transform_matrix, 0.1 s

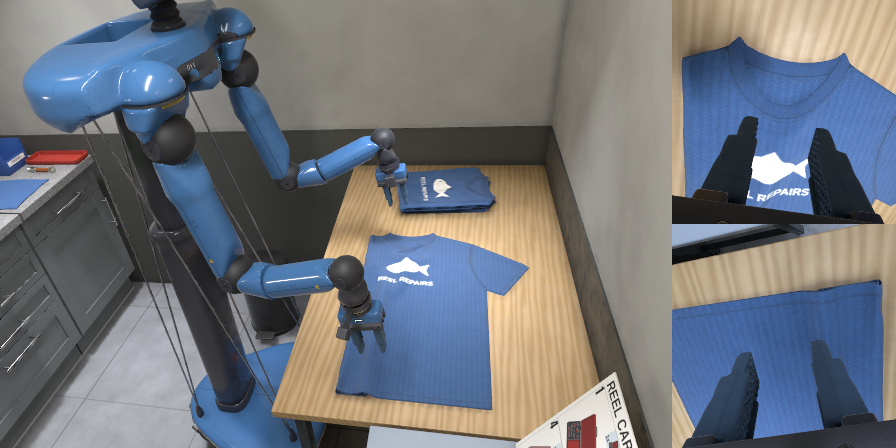R 495 -313 172, 17 0 -99, -99 0 -17, 42. L 496 309 173, 17 0 -99, 99 0 17, 41. Base. Camera 673 -1120 1096, -22 79 -57, 98 19 -11
right matrix: -0.004 -0.985 0.172 0.495 -1.000 0.004 -0.001 -0.313 0.000 -0.172 -0.985 0.172; gripper: 0.042
left matrix: -0.004 0.985 0.170 0.496 1.000 0.005 -0.003 0.309 -0.004 0.170 -0.985 0.173; gripper: 0.041
base: 0.000 0.000 0.000

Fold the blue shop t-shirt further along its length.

right matrix: -0.003 -0.993 0.118 0.519 -1.000 0.004 0.001 -0.313 -0.001 -0.118 -0.993 0.181; gripper: 0.044
left matrix: -0.003 0.993 0.119 0.520 1.000 0.004 -0.001 0.309 -0.001 0.119 -0.993 0.181
